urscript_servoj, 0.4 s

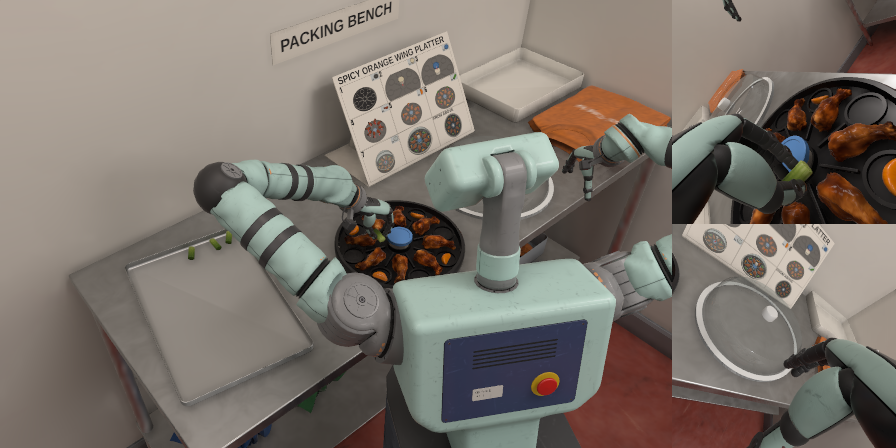R joints 49 132 -23 133 -92 57 -151, 423 -332 191, 0 0 -100, 100 0 0, 81, tips 13 -10 103, 18 89 104, 3 90 105. L joints 128 72 -118 120 136 -26 -25, 464 98 75, 1 -8 -100, -26 96 -8, 10, tips 13 -28 104, 18 -50 105, 4 -50 105. Torso joints 157. Base. Camera -550 359 1024, 74 -12 -66, -17 -99 -1
servoj([0.8596, 2.2977, -0.4013, 2.3189, -1.6050, 0.9955, -2.6338]) # right
rq_move(0) # right
set_thumb([0.013, -0.010, 0.103]) # right
set_index([0.018, 0.089, 0.104]) # right
set_middle([0.003, 0.090, 0.105]) # right
servoj([2.2265, 1.2605, -2.0633, 2.1015, 2.3741, -0.4506, -0.4344]) # left
rq_move(224) # left
set_thumb([0.013, -0.028, 0.104]) # left
set_index([0.018, -0.050, 0.105]) # left
set_middle([0.004, -0.050, 0.105]) # left
set_torso([0.157])
set_base([0.000, 0.000, 0.0000])

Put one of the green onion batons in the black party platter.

servoj([0.8580, 2.2962, -0.4025, 2.3196, -1.6058, 0.9928, -2.6318]) # right
servoj([2.1829, 0.8657, -1.9407, 1.8283, 2.4137, -0.4084, -0.3628]) # left
rq_move(255) # left
set_thumb([0.014, -0.037, 0.101]) # left
set_index([0.018, -0.045, 0.103]) # left
set_middle([0.004, -0.047, 0.104]) # left
set_base([0.000, 0.000, 0.0002])
